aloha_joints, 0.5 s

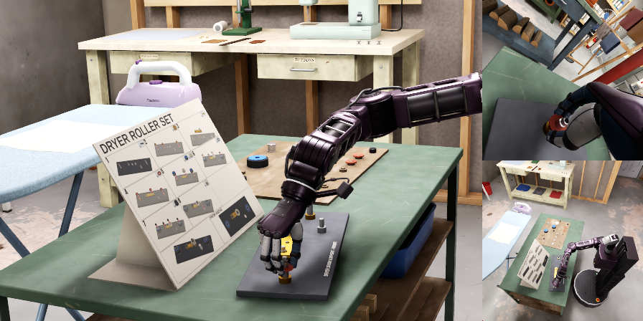R joints 81 -9 -92 72 65 -53 28, 468 260 47, 0 0 -100, 50 87 0, 23, tips 14 20 105, 20 54 106, 6 56 105, -8 35 51, -18 34 46. Torso joints 536. Base. Camera 116 1524 609, 31 -91 -27, -95 -30 -5
[1.406, -0.165, -1.613, 1.262, 1.129, -0.922, 0.493, 0.28, 0.014, 0.020, 0.105, 0.020, 0.054, 0.106, 0.006, 0.056, 0.105, -0.008, 0.035, 0.051, -0.018, 0.034, 0.046, 0.536, 0.000, 0.000, 0.000]

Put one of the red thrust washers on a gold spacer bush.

[1.374, -0.171, -1.629, 1.239, 1.106, -0.897, 0.488, 0.10, 0.013, 0.027, 0.104, 0.019, 0.051, 0.105, 0.005, 0.054, 0.104, -0.008, 0.035, 0.051, -0.018, 0.034, 0.046, 0.536, 0.000, 0.000, -0.001]
